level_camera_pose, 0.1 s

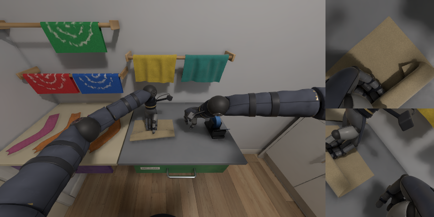R 139 431 395, 0 100 0, -42 0 91, 9, tips 15 29 125, 15 63 126, 7 44 74, -10 40 66, -22 39 59. L -49 485 397, 0 65 -76, 0 -76 -65, 27, tips 15 -25 125, 21 -68 126, 4 -67 124, -12 -68 122, -27 -70 109. Base. Head 0 39. Camera 1316, 0 63 78, 100 0 0
R535608349500600500458500591009t500500500i500500500m500500500r500500500l500500500 L488621349500565424500424435027t500500500i500500500m500500500r500500500l500500500 B500500500 E500500

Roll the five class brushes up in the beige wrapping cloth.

Ri500500501l501500499 L488621349500565424500424435036t500505500i500494500m499489502r500494500l500494500
